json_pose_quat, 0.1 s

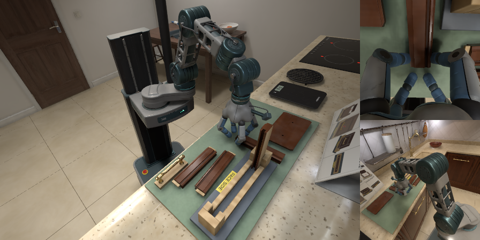R 527 137 976, 0 0 -100, -48 -88 0, 39, tips 0 -36 157, 37 0 157, 0 22 152, -21 0 152. Base. Camera 899 -276 1500, -70 34 -63, 50 86 -9
{"arm": {"position": [0.527, 0.137, 0.976], "rotation": [0.000, -0.969, 0.247, 0.002], "gripper": 0.039, "thumb": [0.000, -0.036, 0.157], "index": [0.037, 0.000, 0.157], "middle": [0.000, 0.022, 0.152], "ring": [-0.021, 0.000, 0.152]}, "base": [0.000, 0.000, 0.000]}

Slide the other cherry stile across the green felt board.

{"arm": {"position": [0.503, 0.130, 0.976], "rotation": [-0.002, -0.969, 0.247, -0.001], "gripper": 0.025, "thumb": [0.000, -0.026, 0.154], "index": [0.022, 0.000, 0.152], "middle": [0.000, 0.022, 0.153]}}
